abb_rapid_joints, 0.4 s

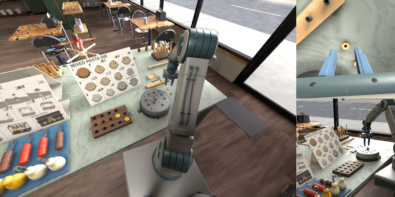R joints 30 32 7 98 -4 51 4, 539 -214 55, -1 1 -100, -41 -91 -1, 34. Torso joints 441. Camera -3 127 627, 61 -19 -77, -30 -95 0
MoveAbsJ [29.6,32.2,7.2,97.8,-4.3,51.0,3.7], vmax, fine, tool0;
g_MoveTo 33.5;
Set_torso [440.9];

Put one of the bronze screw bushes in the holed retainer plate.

MoveAbsJ [29.4,32.5,7.0,98.1,-4.4,50.0,4.0], vmax, fine, tool0;
